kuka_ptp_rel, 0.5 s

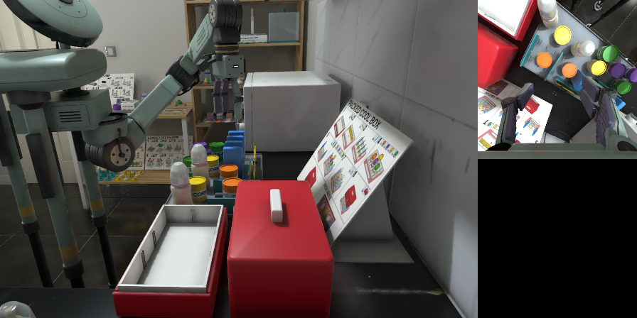R joints -45 121 55 98 51 115 86, 587 -98 253, 0 0 -100, -39 92 0, 83. Torso joints 609. Base. Camera 514 -997 451, 10 93 -35, 99 -12 -3

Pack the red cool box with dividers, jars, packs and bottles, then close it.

PTP_REL {A1 -7.47, A2 0.38, A3 3.15, A4 -1.91, A5 1.16, A6 -1.70, A7 -9.39}
GRIP(55.5)
SET_torso({t1 -0.8})
